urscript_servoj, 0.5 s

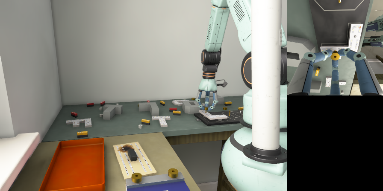R joints 35 22 129 11 24 -161, 289 -217 63, 0 0 -100, -45 89 0, 19, tips 0 -17 145, 15 8 145, -15 9 145. Torso joints 280. Base. Camera -205 687 381, 70 -66 -25, -69 -73 0
servoj([0.6111, 0.3840, 2.2452, 0.1845, 0.4102, -2.8182])
rq_move(222)
set_thumb([0.000, -0.017, 0.145])
set_index([0.015, 0.008, 0.145])
set_middle([-0.015, 0.009, 0.145])
set_torso([0.280])
set_base([0.000, 0.000, 0.0000])

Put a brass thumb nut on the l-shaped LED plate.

servoj([0.6090, 0.4027, 2.2458, 0.1899, 0.3905, -2.8212])
rq_move(248)
set_thumb([0.000, -0.003, 0.138])
set_index([-0.003, -0.002, 0.135])
set_middle([0.003, -0.001, 0.135])
set_base([0.000, 0.000, 0.0002])
